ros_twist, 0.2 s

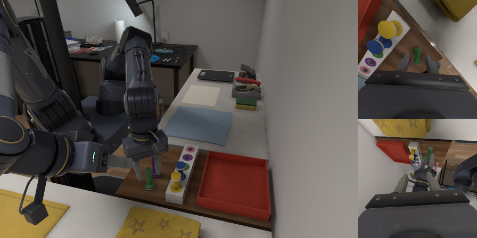R 398 -410 206, 32 70 -64, -94 13 -32, 50. L 406 -276 60, 0 0 -100, -76 -64 0, 44. Base. Camera 623 -733 529, -23 83 -51, 97 26 -1

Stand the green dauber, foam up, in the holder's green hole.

right_twist: {linear: {x: 0.000, y: 0.000, z: 0.000}, angular: {x: 0.00, y: 0.00, z: 0.00}}
right_gripper: {position: 0.050}
left_twist: {linear: {x: 0.001, y: 0.004, z: -0.004}, angular: {x: 0.00, y: 0.00, z: 0.00}}
left_gripper: {position: 0.044}
cmd_vel: {linear: {x: 0.000, y: 0.000}, angular: {z: 0.00}}
